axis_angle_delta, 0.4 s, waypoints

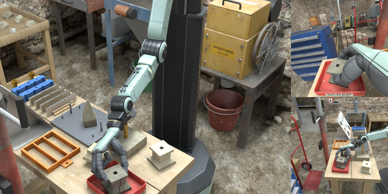R 799 34 64, 48 54 -69, 78 -62 5, 53, tips 20 20 149, 31 97 150, 8 88 149, -14 52 67. Camera 1648 457 1023, -78 -28 -56, -34 94 0

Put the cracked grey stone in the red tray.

position: 0.0 0.0 0.1; rotation: 0.47 0.88 0.03 0.1; gripper: 6.1; thumb: 0.1 -0.5 0.0; index: 0.0 0.5 0.0; middle: 0.0 0.5 0.0; ring: 0.0 0.0 0.0
